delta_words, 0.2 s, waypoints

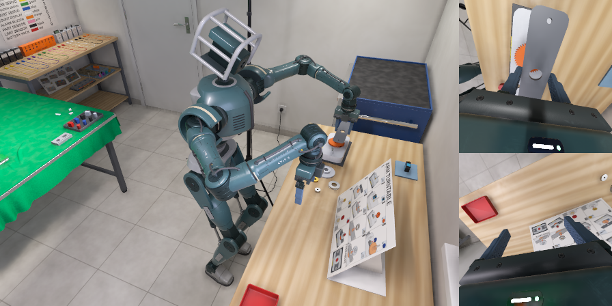R 224 724 729, 0 100 0, 51 0 86, 110. L 546 893 1312, -1 100 0, 88 1 -48, 53. Base. Camera 1037, -2 61 79, 100 3 0

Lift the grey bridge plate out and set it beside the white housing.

R right 1 down 1 near 1 tipaway 0 L right 43 down 4 near 32 tipaway 0 close 10
